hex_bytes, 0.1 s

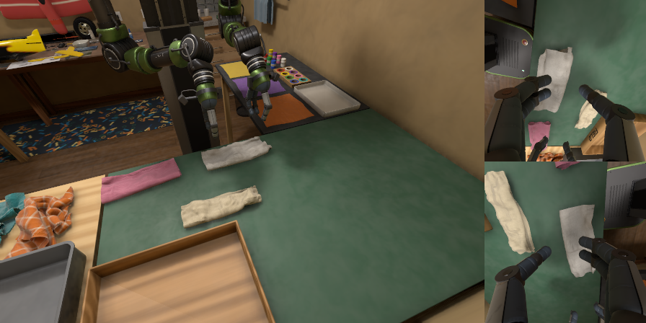R -114 429 599, 3 100 -8, -28 9 96, 42, tips 0 -30 146, 12 29 147, -12 29 147. L 44 428 681, 0 99 -15, 51 -13 -85, 42, tips 0 30 146, 12 -29 147, -12 -29 146. Base. Camera 600, -3 70 72, 100 4 0

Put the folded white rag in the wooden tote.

800800800800800800AAD80080080080080080080080080080680C7F5801814826AA2800800800800800800800800800800800800
